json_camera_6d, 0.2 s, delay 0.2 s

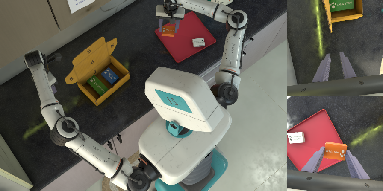R 124 -331 1788, 1 38 92, -100 -8 4, 64. L -406 -32 1565, 0 39 92, 69 66 -28, 30. Base. Camera 1619, 0 -39 -92
{"right": {"position": [0.124, -0.331, 1.788], "rotation": [-0.093, 0.921, -0.379, -0.996, -0.083, 0.041], "gripper": 0.064}, "left": {"position": [-0.406, -0.032, 1.565], "rotation": [0.721, -0.637, 0.272, 0.693, 0.664, -0.280], "gripper": 0.030}, "base": [0.000, 0.000, 0.000]}

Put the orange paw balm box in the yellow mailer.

{"right": {"position": [0.039, -0.267, 1.742], "rotation": [0.407, 0.842, -0.355, -0.913, 0.378, -0.151], "gripper": 0.062}, "left": {"position": [-0.406, -0.032, 1.565], "rotation": [0.721, -0.638, 0.272, 0.693, 0.664, -0.279], "gripper": 0.030}, "base": [0.000, 0.000, 0.000]}
